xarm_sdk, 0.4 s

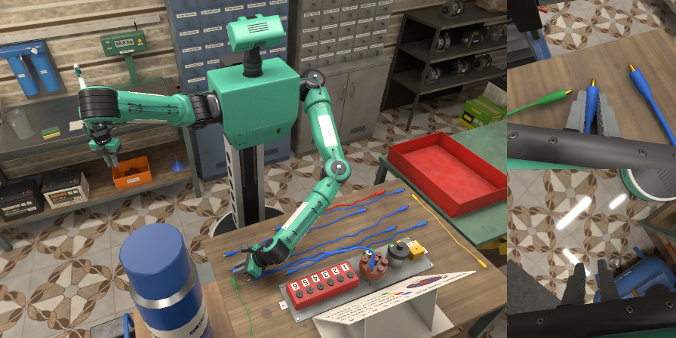R -38 -618 239, 1 0 -100, 50 87 0, 17. L 505 -262 16, -37 -61 -70, -86 52 0, 15. Base. Camera 1209 -430 1128, -72 26 -65, 36 93 -3
right.set_servo_cartesian([-38.3, -617.8, 239.4, 179.7, 0.2, 150.0])
right.set_gripper_position(134)
left.set_servo_cartesian([505.1, -261.9, 15.6, -179.8, -45.5, -121.3])
left.set_gripper_position(114)
base.move(0.0, 0.0, 0.0)

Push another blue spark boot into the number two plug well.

right.set_servo_cartesian([-37.6, -618.5, 239.2, 179.7, 0.2, 150.0])
left.set_servo_cartesian([515.2, -252.5, 26.4, -179.7, -40.7, -121.3])
left.set_gripper_position(2)
base.move(0.1, -0.2, 0.0)
